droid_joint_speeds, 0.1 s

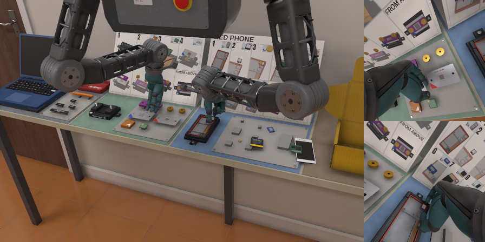R joints -20 22 -59 113 -36 -71 71, 194 -26 19, -9 0 -100, 100 -3 -9, 18, tips 17 24 106, 17 70 108, 6 44 74, -10 40 66. L joints -36 15 -19 126 -6 -94 34, 153 193 54, -64 0 -77, -75 -24 62, 15, tips 15 -32 124, 21 -62 126, 4 -62 125, -12 -63 122. Torso joints 520. Camera -881 -403 743, 77 36 -54, 38 -92 -7

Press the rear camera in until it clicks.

[0.01, -0.03, -0.01, -0.06, -0.02, 0.03, 0.02, 0.82, 0.000, 0.000, 0.000, 0.000, 0.000, 0.000, 0.000, 0.000, 0.000, 0.000, 0.000, 0.000, 0.00, 0.00, 0.00, 0.00, 0.00, 0.00, 0.00, 0.84, 0.000, 0.000, 0.000, 0.000, 0.000, 0.000, 0.000, 0.000, 0.000, 0.000, 0.000, 0.000, 0.000]
